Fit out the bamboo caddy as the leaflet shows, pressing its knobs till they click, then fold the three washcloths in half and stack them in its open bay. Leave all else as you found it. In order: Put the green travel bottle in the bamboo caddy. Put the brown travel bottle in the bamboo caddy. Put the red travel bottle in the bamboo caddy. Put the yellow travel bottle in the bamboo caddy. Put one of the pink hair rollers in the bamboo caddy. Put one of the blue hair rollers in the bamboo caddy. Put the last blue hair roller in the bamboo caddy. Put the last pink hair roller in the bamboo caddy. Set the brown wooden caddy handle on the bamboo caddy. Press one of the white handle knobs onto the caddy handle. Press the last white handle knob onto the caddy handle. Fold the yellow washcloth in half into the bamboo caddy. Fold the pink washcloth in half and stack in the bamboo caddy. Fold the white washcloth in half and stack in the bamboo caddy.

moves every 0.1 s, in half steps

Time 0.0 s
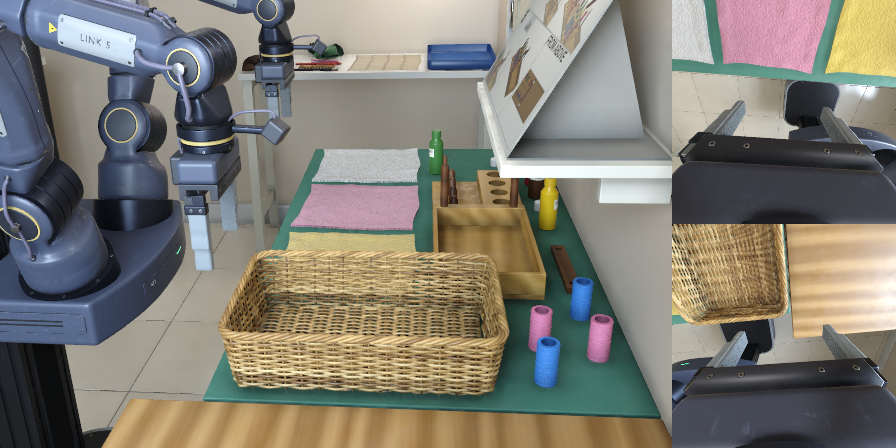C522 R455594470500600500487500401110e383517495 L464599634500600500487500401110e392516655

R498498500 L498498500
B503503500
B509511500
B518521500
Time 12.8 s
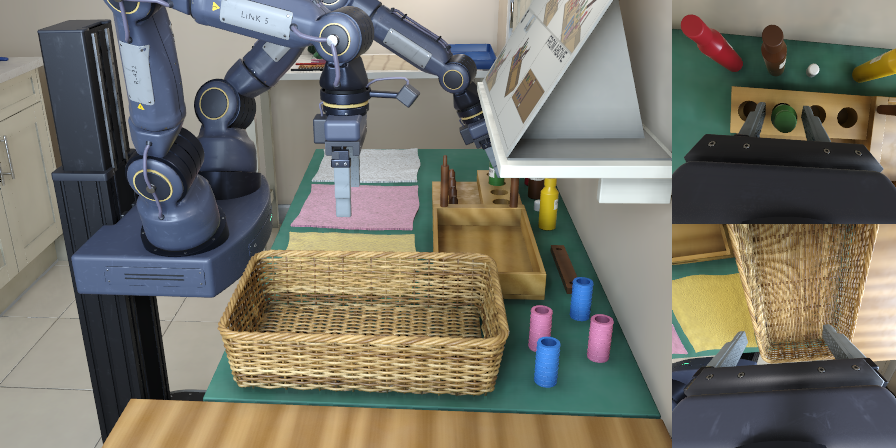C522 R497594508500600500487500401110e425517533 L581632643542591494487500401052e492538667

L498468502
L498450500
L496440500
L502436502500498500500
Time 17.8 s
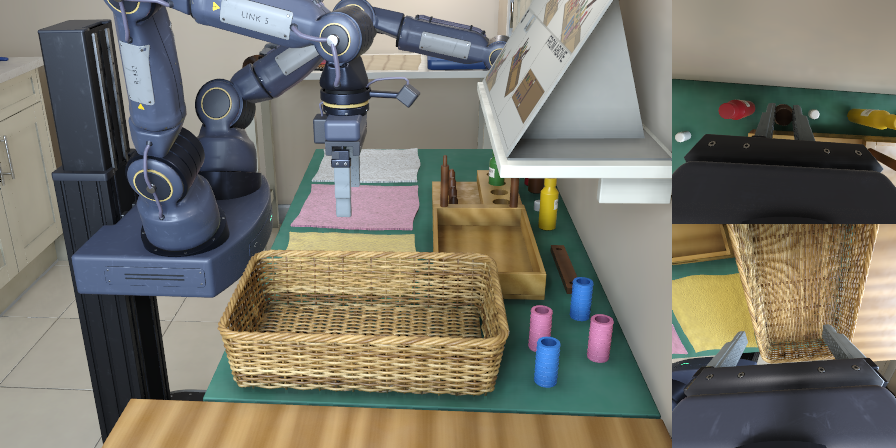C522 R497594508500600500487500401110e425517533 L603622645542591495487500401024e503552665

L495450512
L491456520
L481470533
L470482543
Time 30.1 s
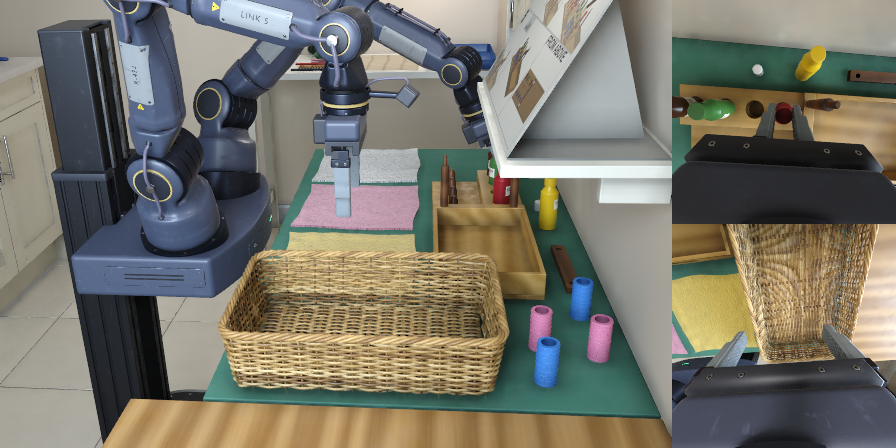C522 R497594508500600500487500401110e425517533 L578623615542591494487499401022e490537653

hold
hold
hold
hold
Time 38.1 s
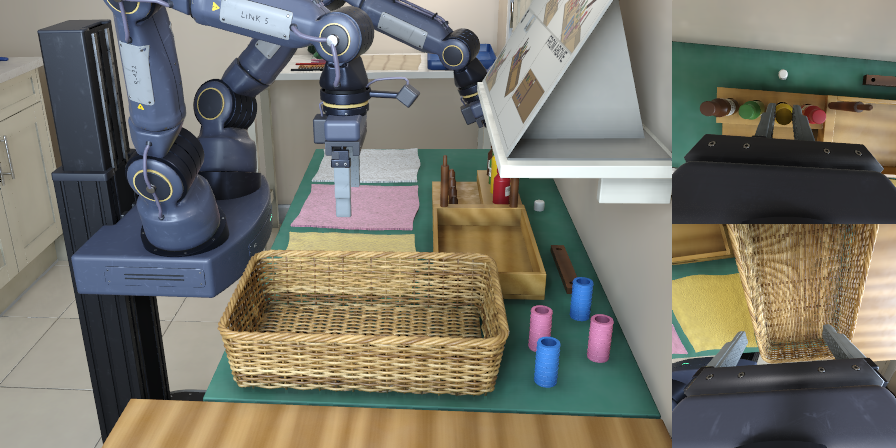C522 R497594508500600500487500401110e425517533 L579617629541591495488500401023e488534661

L498516502
L498520502
L498520502
L498518502
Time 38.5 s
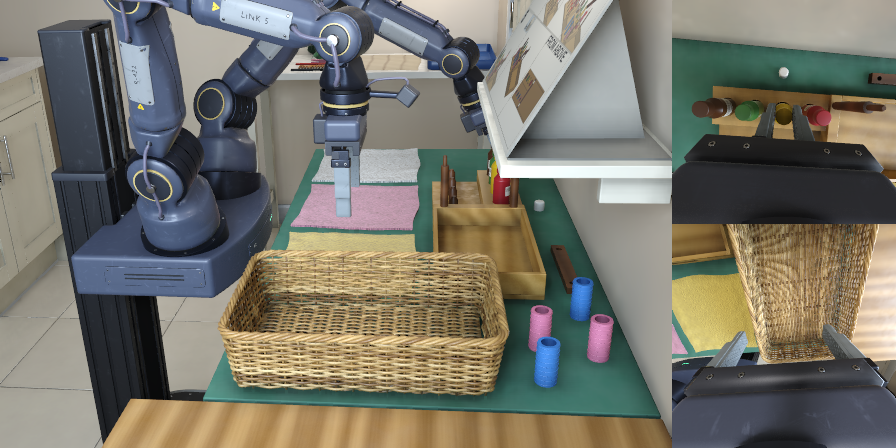C522 R497594508500600500487500401110e425517533 L579622629542591495488500401023e489535660

L498512502
hold
L498500500
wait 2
L498500500498500500517
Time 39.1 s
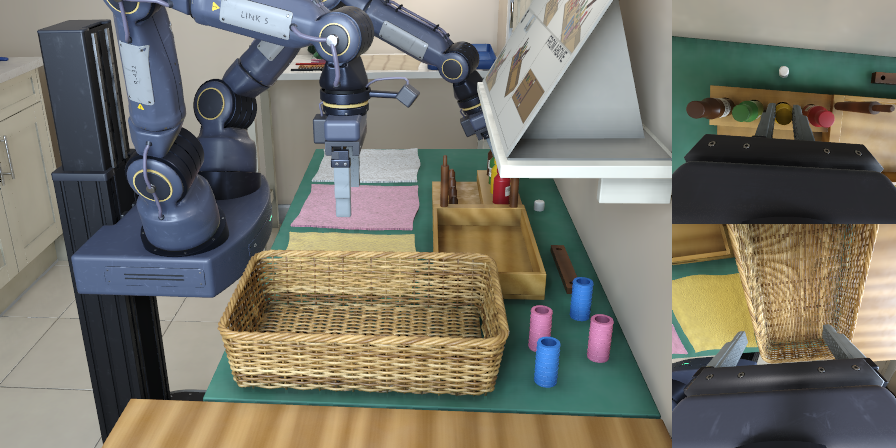C522 R497594508500600500487500401110e425517533 L579623629542591495488500401023e490535660

hold
hold
hold
hold
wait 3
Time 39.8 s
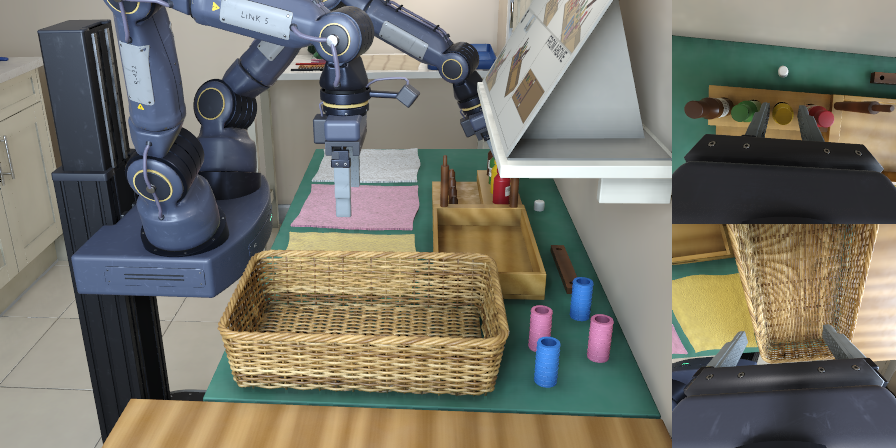C522 R497594508500600500487500401110e425517533 L579623628542591494488499401040e490535660

L498488502
L496474504
L492460506
L485454511
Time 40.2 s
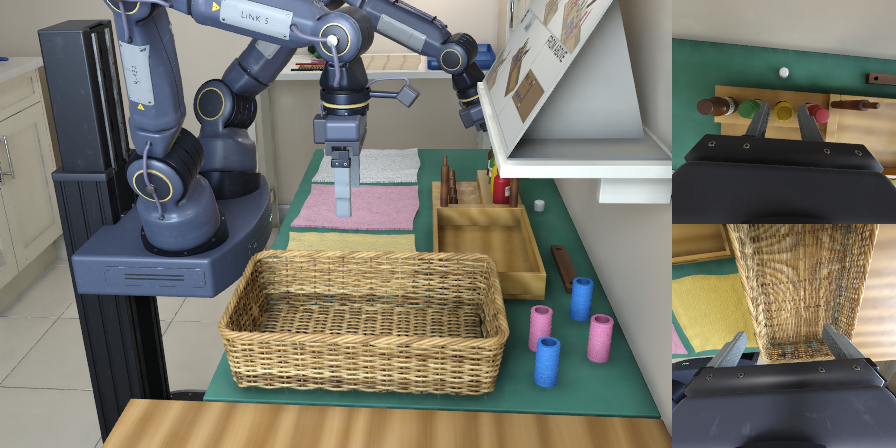C522 R497594508500600500487500401110e425517533 L578618629542591494488499401040e488534661

L479454527
L472460547
L467464565
L467470573
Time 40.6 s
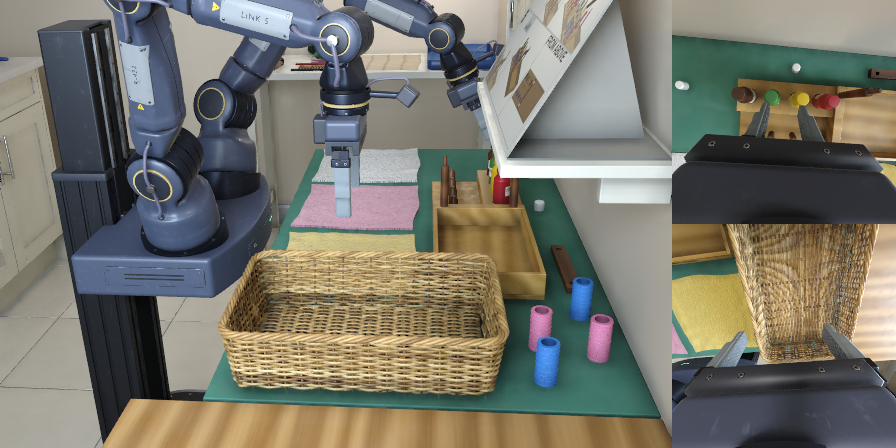C522 R497594508500600500487500401110e425517533 L572609640542591494488499401040e481528668

L468480579
L470490587502500500503
L472496589
L474498591500500500504
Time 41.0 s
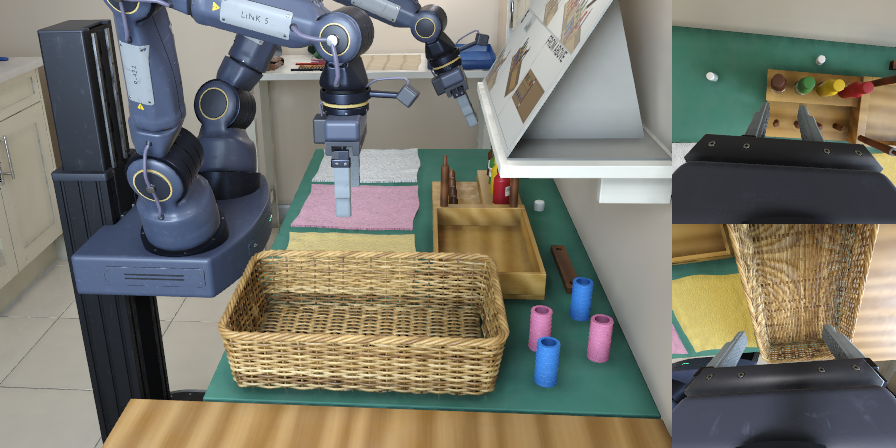C522 R497594508500600500487500401110e425517533 L567608658542591495488500401040e473524678

L474500593
L474500595500500500505
L474498593
L472498591
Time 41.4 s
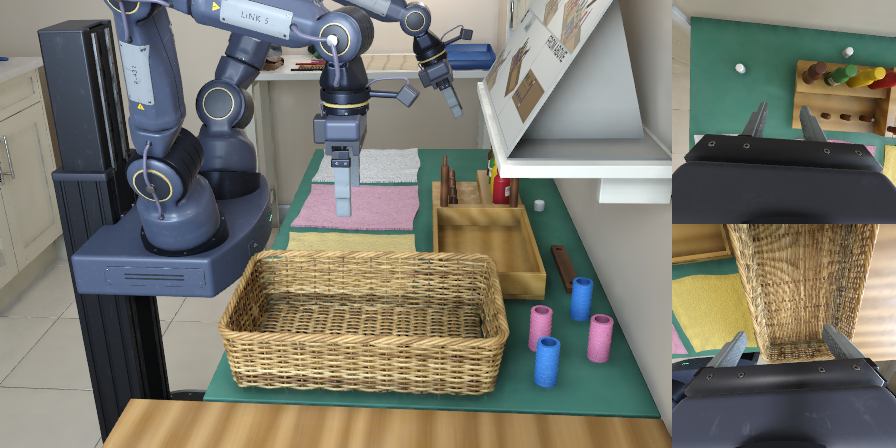C522 R497594508500600500487500401110e425517533 L562608678542591495488500401046e466523687

L472498593
L474500591502500500503
L474500589
L474498587
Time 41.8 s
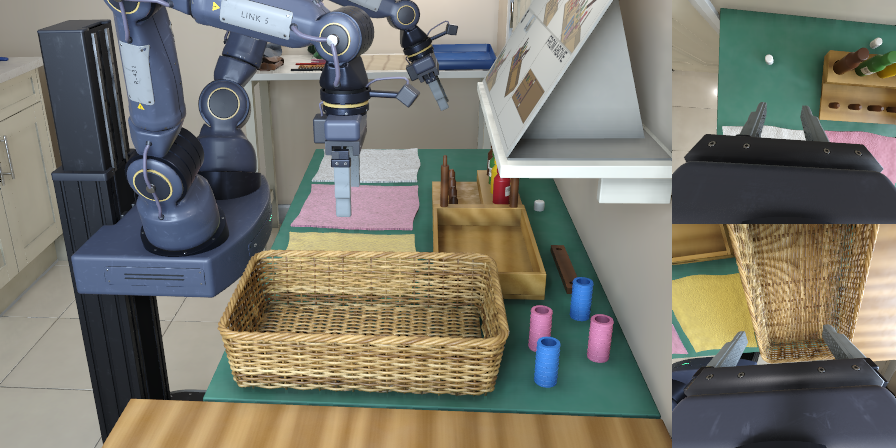C522 R497594509500600500487500401110e425517533 L556608697542591495488500401049e461522693

L481498569
L486498543
L493498524
L495498514500500500500
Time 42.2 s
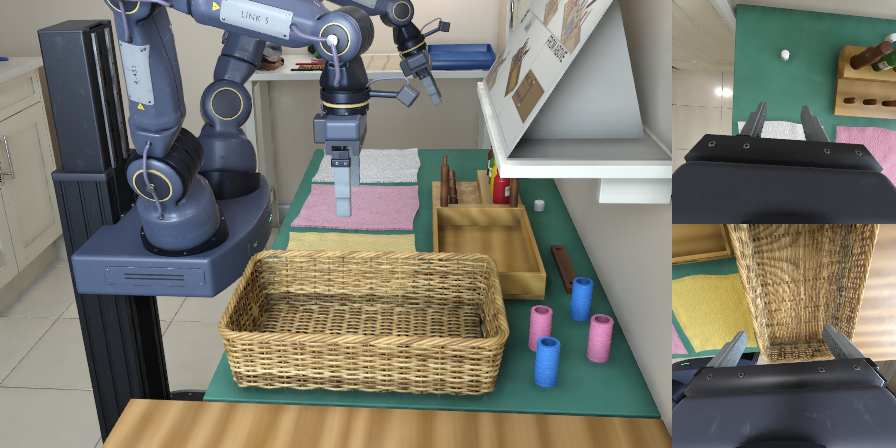C522 R497594509500600500487500401110e425517533 L554607706542591495488500401049e459523696

L498500506
hold
hold
L496498500
hold
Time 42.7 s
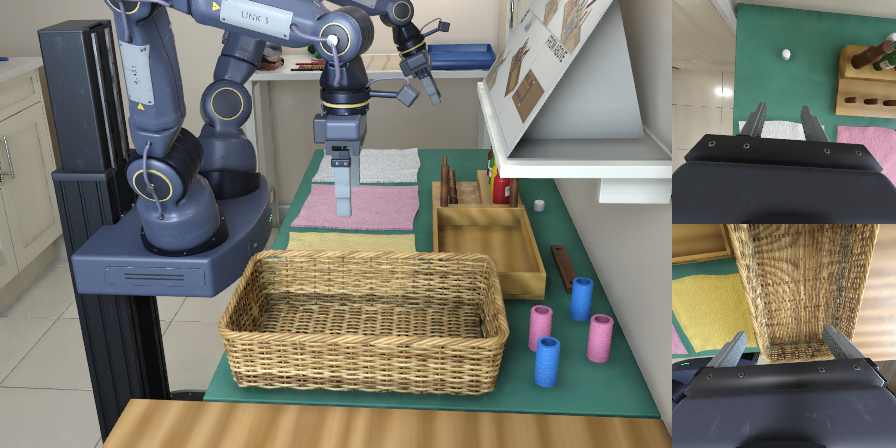C522 R497594509500600500487500401110e425517533 L554608707542591495488500401049e459523696

R506502498500500496495
R522508493498500490500
R543518488497500482485
R563526483497500476500
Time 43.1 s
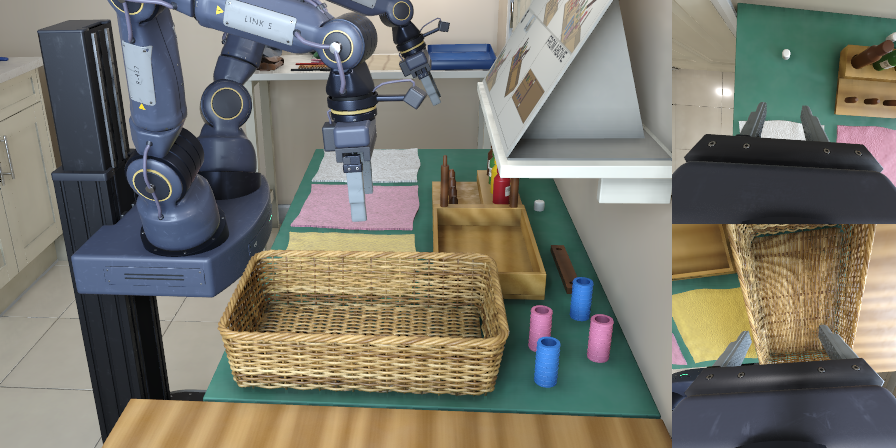C522 R504597507509600499488500401095e426518533 L554608707542591495488500401049e459523696

R573528479497500472486
R577528477497500468500
R575528477495500468490
R575528477495500468500
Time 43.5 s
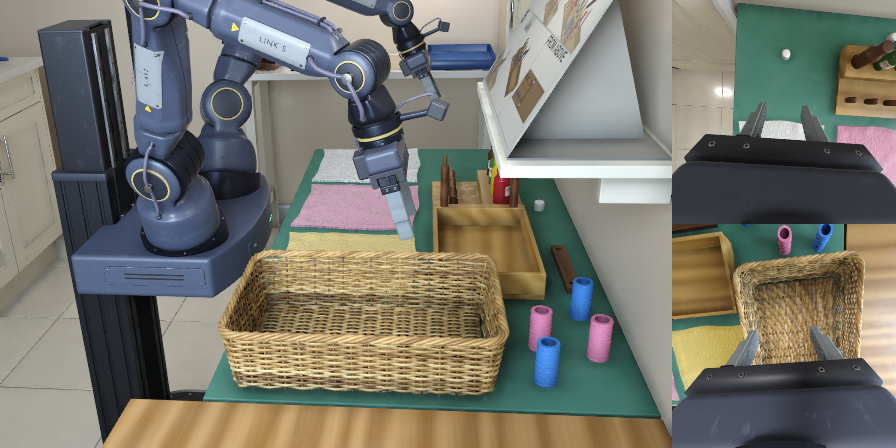C522 R520603502530595496488500401075e433520531 L554608707542591495488500401049e459523696

R579528479496500466490
R577526479495500468500
R567522481497500472495
R545514486497500478500
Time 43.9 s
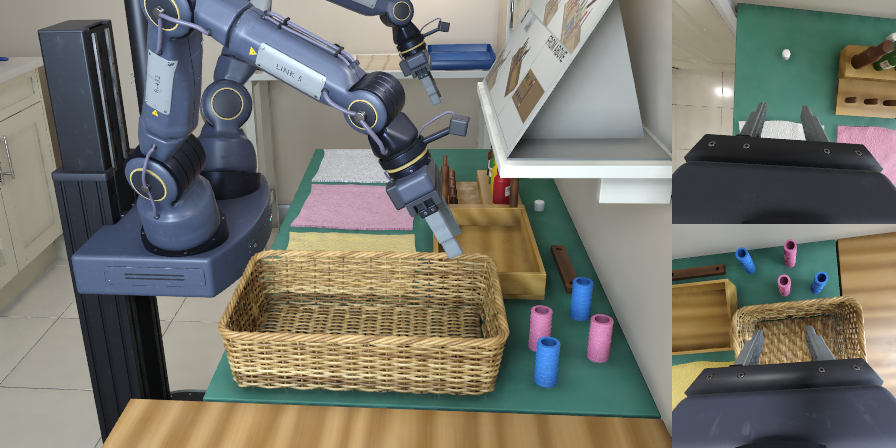C522 R536609497550587494488500401059e440523527 L554608707542591495488500401049e459523696

R526508491499500486500
R514504497498500492500
R506502498
hold
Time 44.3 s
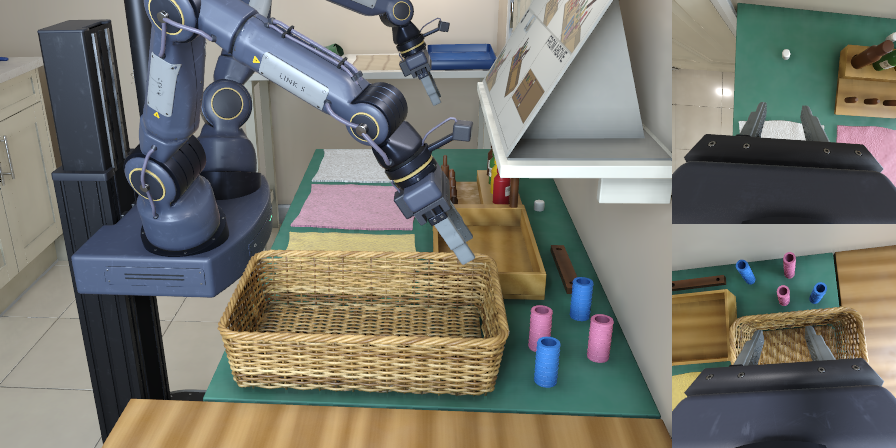C522 R539610497554584493488500401059e442524526 L554608707542591495488500401049e459523696

R500498500
hold
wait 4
R496498502
hold
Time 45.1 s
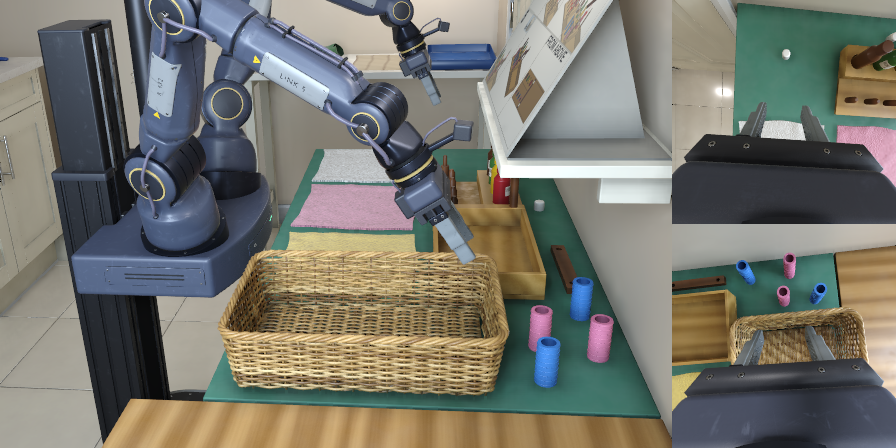C522 R539610497554584493488500401059e442524526 L554608707542591495488500401049e459523696

R496498500
hold
hold
R512506499500500496500
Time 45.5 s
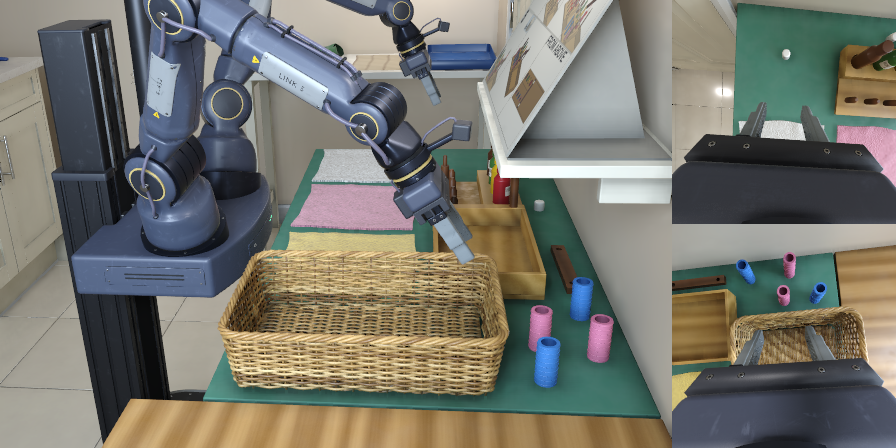C522 R539610497554584493488500401059e442524526 L554608707542591495488500401049e459523696

R528516495500500494494
R546528492500500492500
R558532491498500490491
R562536491498500490500
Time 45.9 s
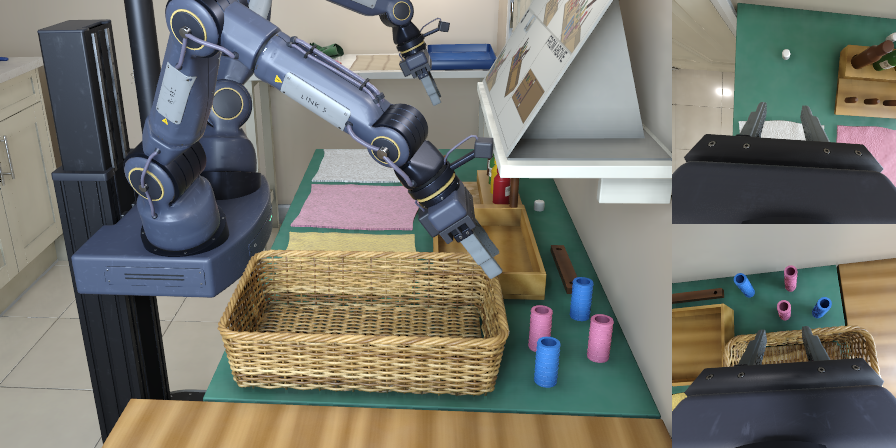C522 R550616495559580493488500401050e450529523 L554608707542591495488500401049e459523696

R558536493498500492500
R548536492
R538536496500500502500
R530536497502500506500
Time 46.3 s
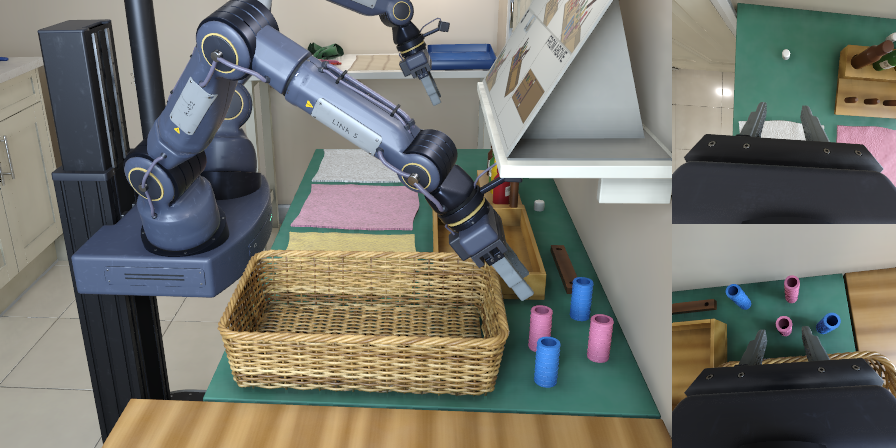C522 R560625493559580493488500401050e460537520 L554608707542591495488500401049e459523696

R526534497502500508500
R518526497500500506500
R512518499500500504500
R506508500
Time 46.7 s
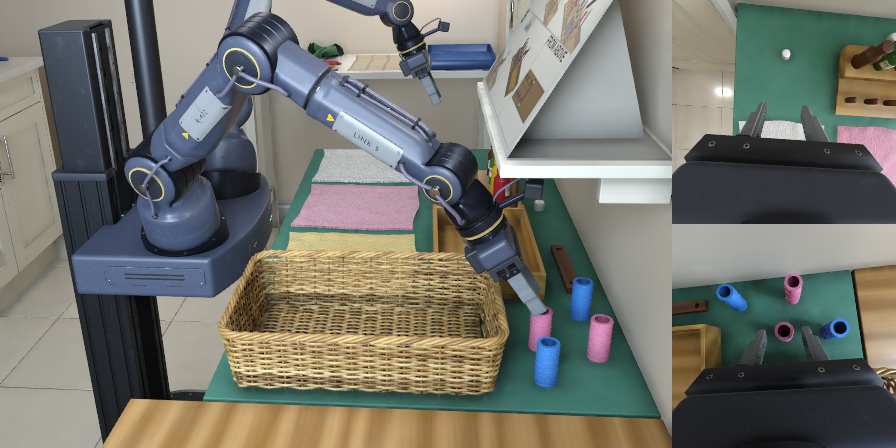C522 R564630493556583493488500401050e467542520 L554608707542591495488500401049e458523696

R502502500
R500500500500500500500
hold
hold
hold
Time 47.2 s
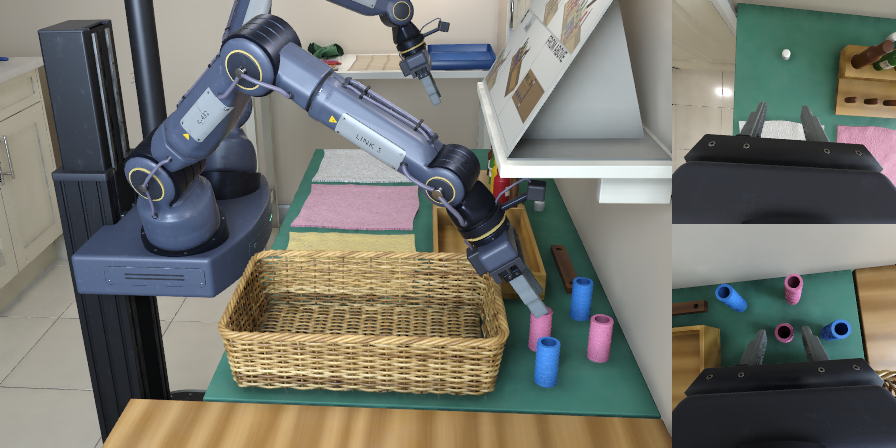C522 R564630493556583494488500401050e467543520 L554608707542591495488500401049e458523696

R500502500500500502500
R504508500500500504500
R506514500500500504500
R508518498500500506500
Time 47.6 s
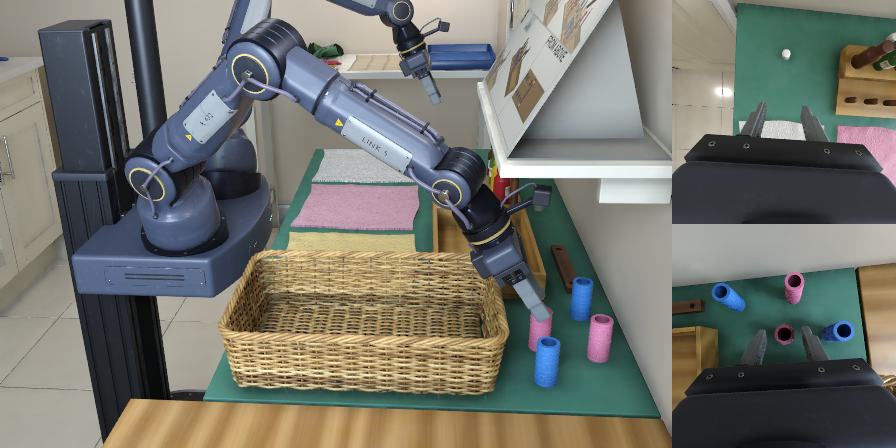C522 R566633493554584493488500401050e469545521 L554608707542591495488500401049e458523696

R508520498500500506500
R508518498500500506500
R506514500500500504500
R506510500500500504500
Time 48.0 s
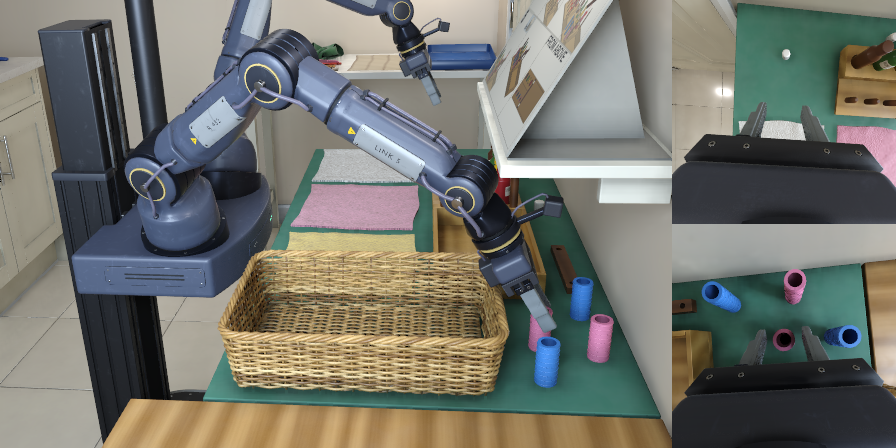C522 R568637493550586494488500401050e473548521 L554608707542591495488500401049e458523696

hold
hold
hold
R496498500500500500496
hold
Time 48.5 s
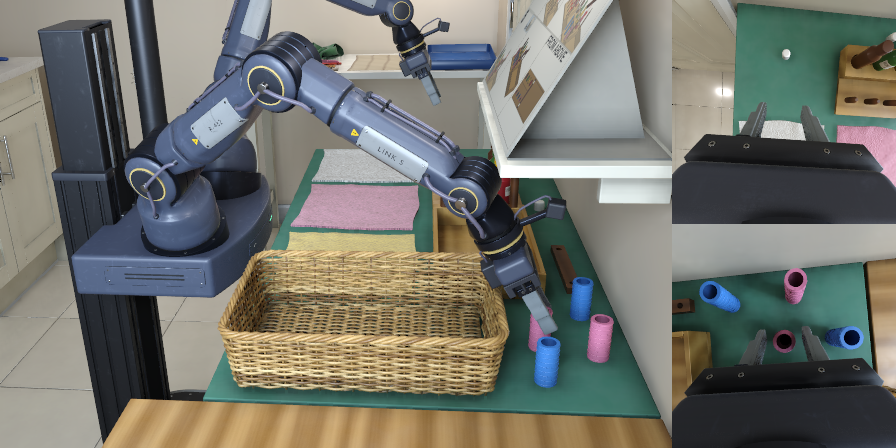C522 R568637492549587494488499401050e474549521 L554608707542591495488500401049e458523696

hold
R498498500500500498496
hold
R498498500500500500496
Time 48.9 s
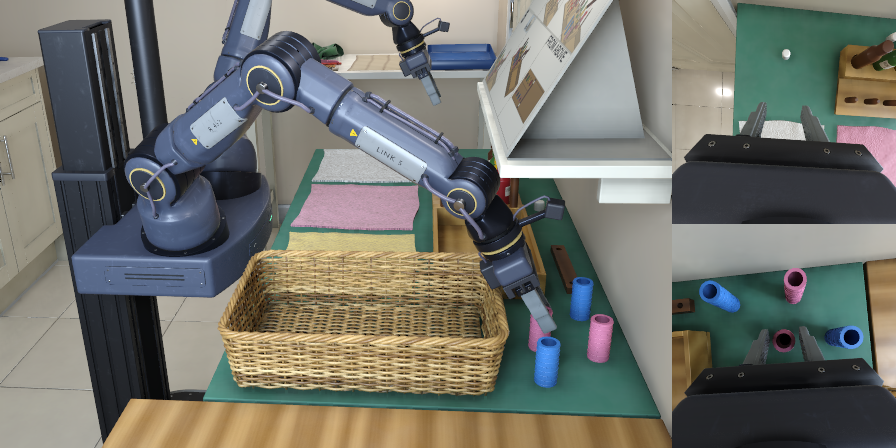C522 R568637492550587494488500401038e474549521 L554608707542591495488500401049e458523696

R500498500
R500498500500500500496
hold
R498498500500500500496
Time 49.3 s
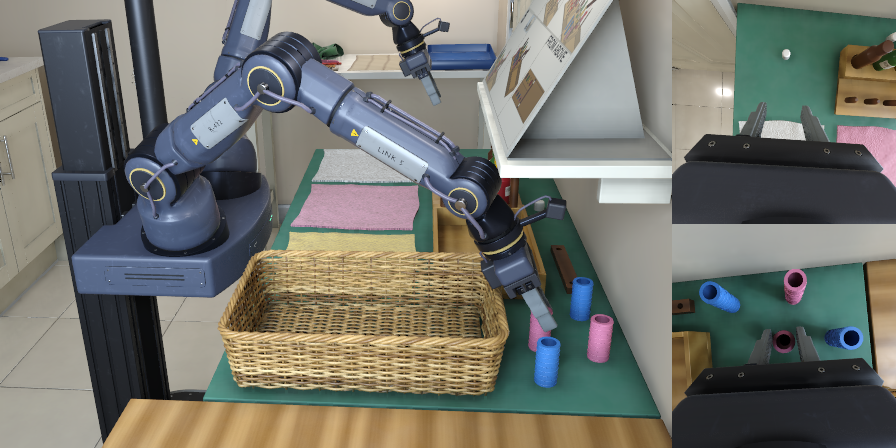C522 R568637492549587494488500401031e474549521 L554608707542591495488500401049e458523696

hold
R498498500500500500496
hold
R498500500500500500496
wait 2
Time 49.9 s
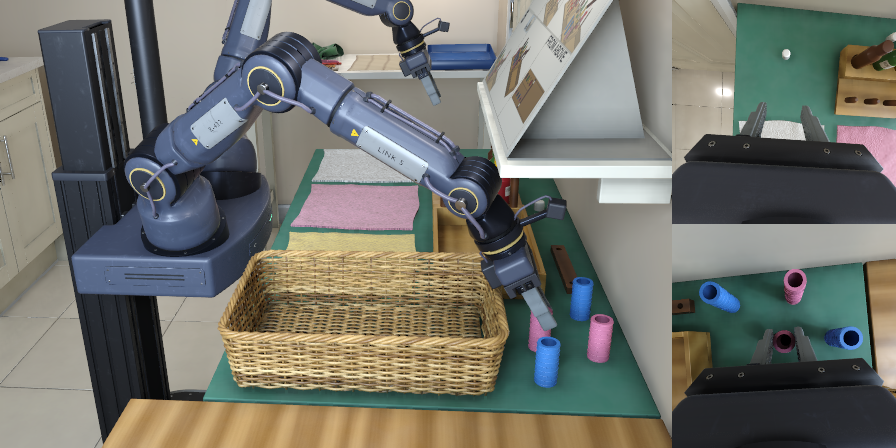C522 R568637492549587494488500401030e474549521 L554608707542591495488500401049e458523696

R496492500500500496500
R496482502500502492500
R496468506499502486500
R496456510499500482500
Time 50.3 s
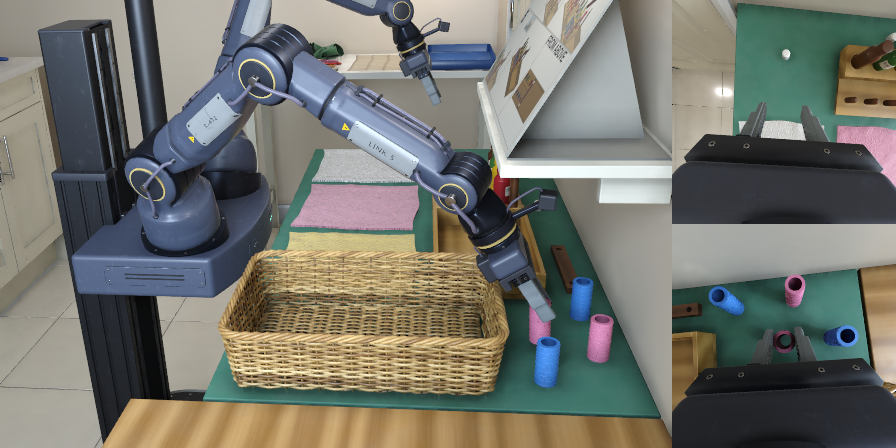C522 R568633493556583493487500401030e471546521 L554608707542591495488500401049e458523696

R495446512499500478500
R495444516497500476500
R493442524497500478500
R491440534499500482500
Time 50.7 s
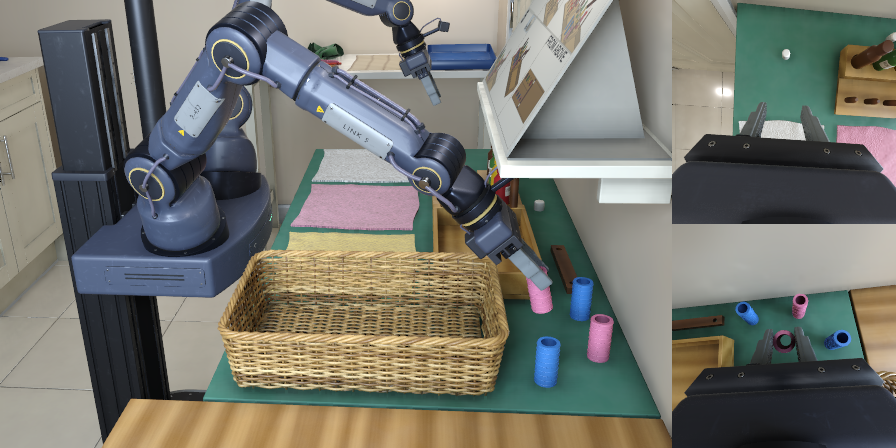C522 R567621497568573491487500401030e463539521 L554608707542591495488500401049e458523696

R490438542499500486500
R486442549498500490500
R479450557498498494500
R471460567
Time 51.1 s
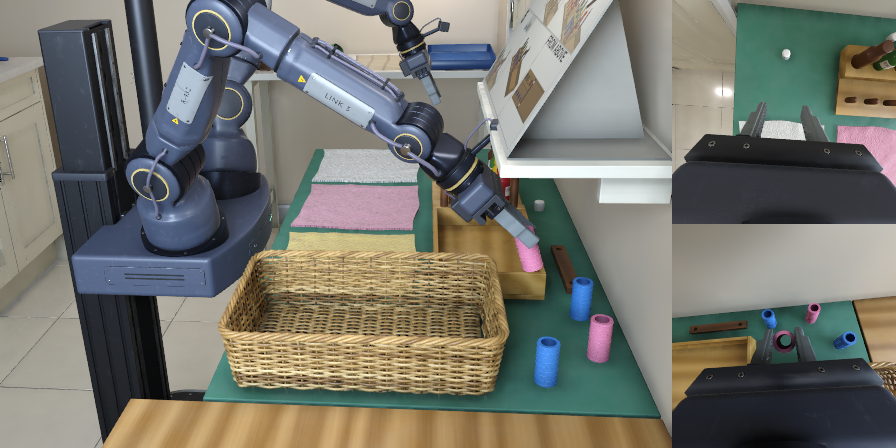C522 R563610508573568491488500401030e456530527 L554608707542591495488500401049e459523696

R459480576500496502500
R448496582502494506500
R444502584502492508500
R442502586502492508500
